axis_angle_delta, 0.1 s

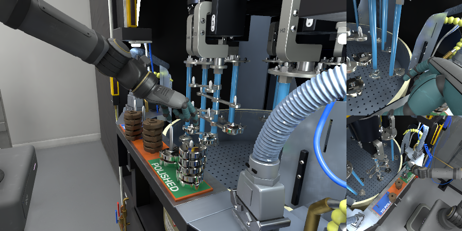R 530 -81 995, 46 33 -82, 57 -82 -1, 42, tips 13 2 105, 13 77 105, 5 36 61. Base. Camera 283 -549 1163, 41 86 -29, 90 -43 1

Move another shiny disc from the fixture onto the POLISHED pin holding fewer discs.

position: 6.9 -1.8 -1.0; rotation: 0.35 -0.41 0.84 8.3; gripper: 4.2; thumb: 0.0 0.0 0.0; index: 0.0 0.0 0.0; middle: 0.0 0.0 0.0
